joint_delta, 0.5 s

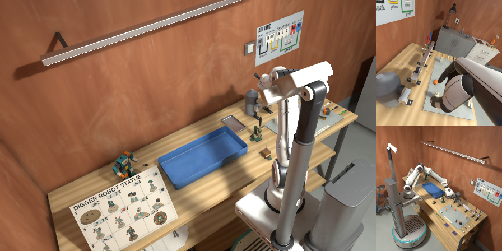R joints 38 26 103 -63 39 102, 545 -475 179, 28 -4 -96, -23 -97 -2, 30, tips 21 32 176, 21 104 179, 9 62 106, -14 57 94, -30 55 85. Torso joints 557. Base. Camera -339 650 1251, 66 -37 -65, -58 -81 -12

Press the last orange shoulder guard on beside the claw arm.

R559664378415527649500t500500500i500500500m500499499r500500500l500500500
